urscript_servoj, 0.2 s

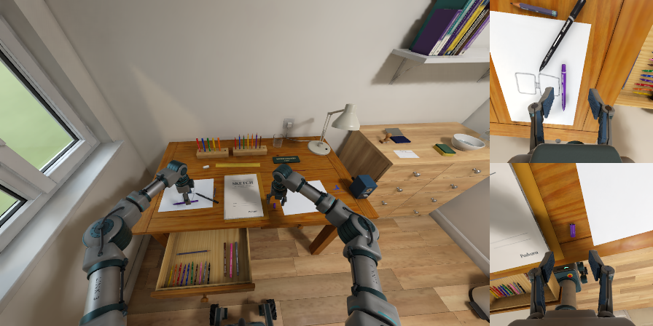R joints 82 33 -73 80 77 -97 57, 589 -195 191, -1 0 -100, -21 -98 0, 60. L joints 96 30 -95 59 92 -84 -56, 654 259 186, 0 1 -100, -99 -10 0, 60. Torso joints 265. Base. Camera 143 -5 926, 71 -5 -70, -7 -100 0
servoj([1.4393, 0.5794, -1.2714, 1.4027, 1.3447, -1.6941, 0.9934]) # right
rq_move(95) # right
servoj([1.6680, 0.5280, -1.6666, 1.0218, 1.6002, -1.4736, -0.9736]) # left
rq_move(95) # left
set_torso([0.265])
set_base([0.000, 0.000, 0.0000])

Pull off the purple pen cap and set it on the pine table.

servoj([1.6806, 0.5405, -1.6624, 1.0508, 1.6070, -1.4926, -0.9571]) # left
